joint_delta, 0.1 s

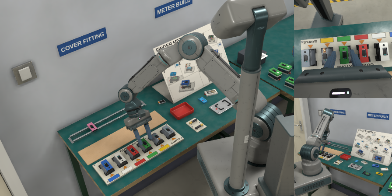R joints -34 51 31 93 -9 64 41, 292 417 57, -42 -17 -89, -39 92 1, 42. Torso joints 530. Base. Camera -796 545 1174, 77 -11 -63, -21 -98 -8

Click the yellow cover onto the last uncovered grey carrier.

R541454501548500500474500 B500500500
